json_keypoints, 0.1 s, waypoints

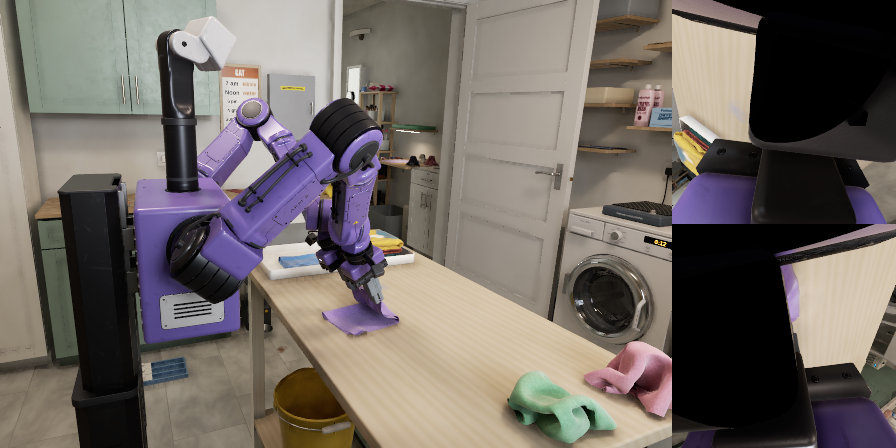R 476 -36 919, 43 13 -89, 88 16 45, 3. L 456 57 920, 45 -2 -89, -88 -16 -44, 3. Base. Camera -8 -959 1357, 37 90 -24, 93 -37 2
{"right": {"points": [424.9, -51.7, 1026.8, 466.3, -37.6, 914.5, 486.2, -33.9, 924.5]}, "left": {"points": [401.8, 59.3, 1026.7, 445.7, 55.0, 914.6, 465.6, 58.6, 924.5]}, "base": [0.0, 0.0, 0.000]}

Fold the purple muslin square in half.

{"right": {"points": [376.1, -61.2, 986.5, 426.3, -45.4, 878.2, 443.2, -42.2, 888.3]}, "left": {"points": [350.5, 48.6, 987.2, 401.4, 45.7, 877.9, 422.1, 49.5, 890.1]}}
